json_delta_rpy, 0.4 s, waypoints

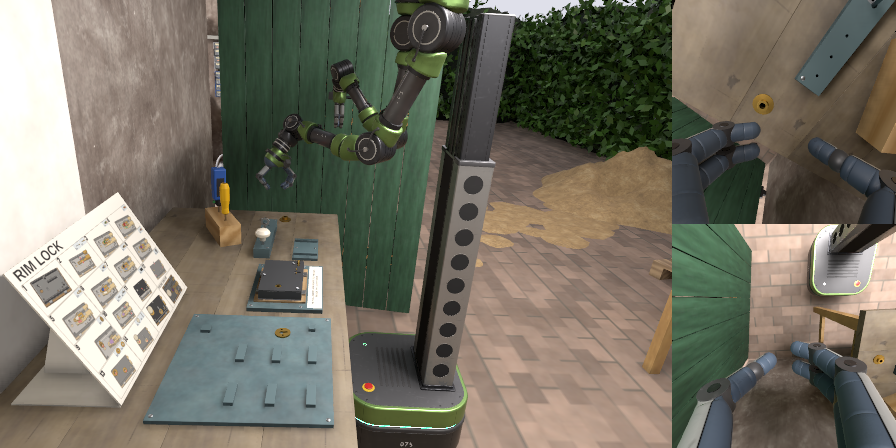R 325 -470 303, -1 0 -100, -8 100 0, 16, tips 0 -17 146, 12 16 147, -12 16 146. L 540 -56 119, 2 1 -100, 85 52 3, 46, tips 0 32 129, 12 -31 131, -12 -31 131. Base. Camera 339 1507 616, -2 -93 -37, -100 -1 6

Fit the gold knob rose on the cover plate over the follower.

{"right": {"position": {"x": 0.3, "y": 0.2, "z": 0.0}, "thumb": {"thumb_x": 0.0, "thumb_y": 0.1, "thumb_z": 0.0}, "index": {"index_x": 0.0, "index_y": -0.1, "index_z": 0.0}, "middle": {"middle_x": 0.0, "middle_y": -0.7, "middle_z": -0.1}}, "left": {"position": {"x": -31.1, "y": -19.3, "z": -69.0}, "rotation": {"roll": 0.1, "pitch": 0.1, "yaw": 0.5}, "thumb": {"thumb_x": 0.0, "thumb_y": -0.3, "thumb_z": 0.1}, "index": {"index_x": 0.0, "index_y": -0.1, "index_z": -0.1}, "middle": {"middle_x": 0.0, "middle_y": -0.6, "middle_z": 0.4}}, "base": {"forward": -0.1, "left": 0.0, "turn_left": 0.0}}
